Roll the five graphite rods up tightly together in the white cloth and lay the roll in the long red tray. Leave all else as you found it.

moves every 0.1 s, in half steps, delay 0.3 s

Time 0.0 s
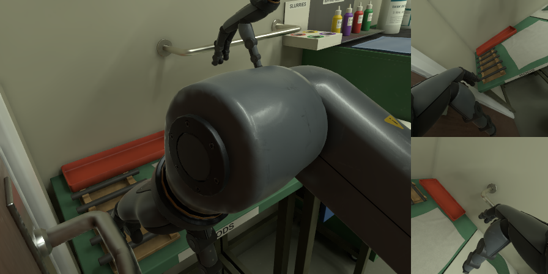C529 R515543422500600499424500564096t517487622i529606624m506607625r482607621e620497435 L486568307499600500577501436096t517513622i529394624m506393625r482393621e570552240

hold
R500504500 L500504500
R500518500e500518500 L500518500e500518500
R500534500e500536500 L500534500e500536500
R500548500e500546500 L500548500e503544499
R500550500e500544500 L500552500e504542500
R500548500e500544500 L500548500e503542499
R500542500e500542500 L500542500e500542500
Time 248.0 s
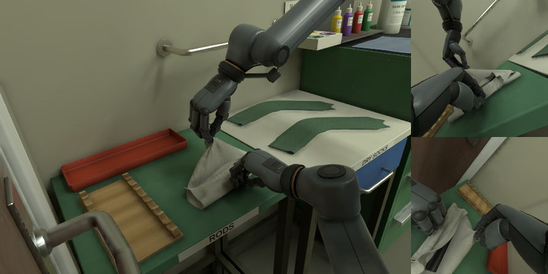C529 R497579397490599512418499442000t518548619i525559625m506556624r487552621e598490428 L516601382458579544555561443000t516458623i524447625m506449624r487449621e539575258

R500498500
R506494494498500499500
R511490490
R513490487497500498500
R513492487
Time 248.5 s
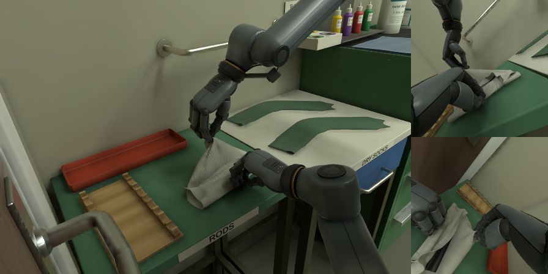C529 R497578397491599511418499442000t518548619i525559625m506556624r487552621e598490428 L516601382458579544555561443000t516458623i524447625m506449624r487449621e539575258

R513492487497500498500 Lt501492497i499506498m500502499r500504500
R513492487 Lt503479491i499513495m500506497
R513494487499500497500 Lt505468483i498520491m500509495
R514496485499500497500e501490498 Lt506468482i498521490m500509495
R514496485497500498500e501490498
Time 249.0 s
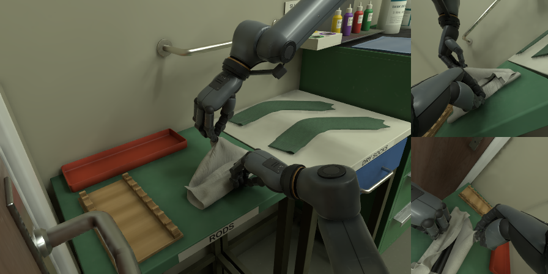C529 R501576394492599509418499442000t518548619i525559625m506556624r487552621e600489429 L516601382458579544555561443000t516457623i524447625m506449624r487449621e539575258

R514498485
R513500487497500498500 Lt506471484
R513500487
R513500487497500498500
R513502487
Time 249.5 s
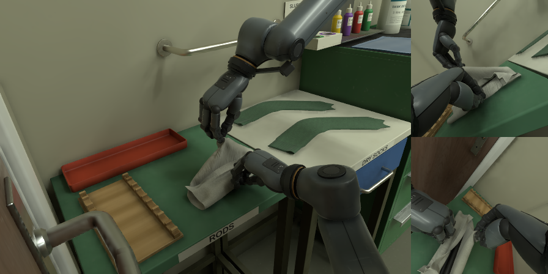C529 R505575390494600507418499442000t518548619i525559625m506556624r487552621e601486429 L516601382458579544555561443000t515453622i524448625m506449624r487453621e539574258

R511502486497500498500
R510504487 Lm500510495
R509504489
R510504492498500499500
R506502494
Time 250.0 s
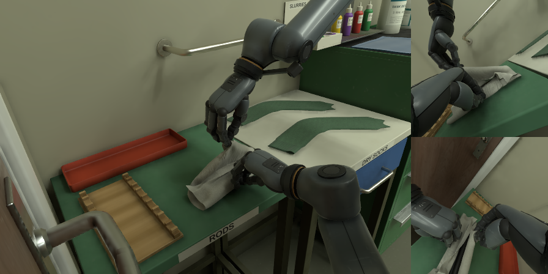C529 R508576386496600505418499442000t518548619i525559625m506556624r487552621e602486430 L516601382458579544555561443000t515453622i524448625m506448624r487453621e539574258

hold
hold
hold
hold
hold
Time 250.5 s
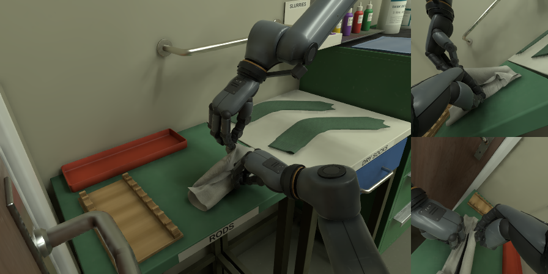C529 R509577384496600504418499442000t518548619i525559625m506556624r487552621e603487430 L516601382458579544555561443000t515453622i524448625m506448625r487453621e539574258

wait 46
R503502499
R503504499
L504498498
R500502500 L509496494
L513490487
L513484482
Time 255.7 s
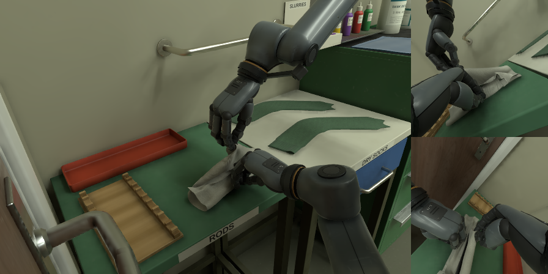C529 R510577384496600503418499442000t518548619i525559625m506556624r487552621e603487430 L516601382458579544555561443000t515453622i524448625m506448625r487453621e539574258

L512474477e497490477
R501500498 L510466469498500499500t505477488i499517492m500508495r500496500
R508506491503500502500 L495468455495494497500t504483491i499513494m500506497
R516512482505500503500 L476476443494486494500t503488494i499509496m500504498
R521516478505500503500 L460482436492478490500t502493496i499507497m500502499
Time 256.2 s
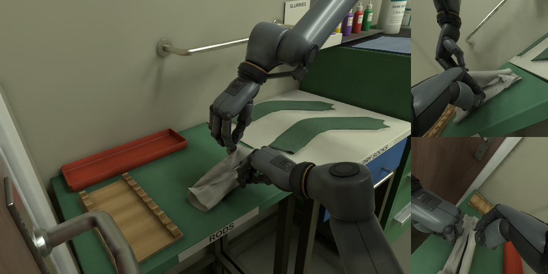C529 R510577384496600503418499442000t518548619i525559625m506556624r487552621e603487430 L520596376458580543555560443000t515453622i524448625m506448624r487452621e540572253

R520516479507502504500 L452486433490474489500t501496498i500504499m500501500r500499500e513482468
R519520481509500505500 L452488440492474490500t500506500i500495501m500492502r499491501e512488477
R518520483507500507500 L457490452494476494500t499524502i502482503m500479503r498479502e511494486
R515522483507500507500 L459494463496476495500t499532501i503471501m500468501r497470500e511500497
R514522485510500506500 L465496474496480495500t500531500i503473499m500477499
